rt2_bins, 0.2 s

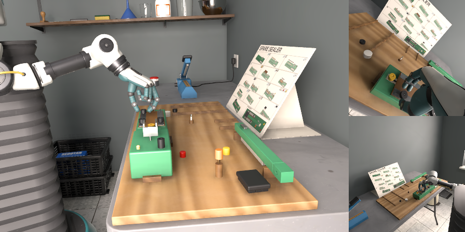R 430 -342 95, 0 0 -100, 91 -42 0, 25, tips 15 27 124, 24 66 125, 6 67 125, -10 40 64, -22 40 57. Base. Camera 121 -1201 315, 42 87 -27, 89 -45 -5

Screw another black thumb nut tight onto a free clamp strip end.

0 128 128 128 128 127 205 190 128 128 128 128 128 128 128 128 128 128 128 129 128 128 130 128 128 128
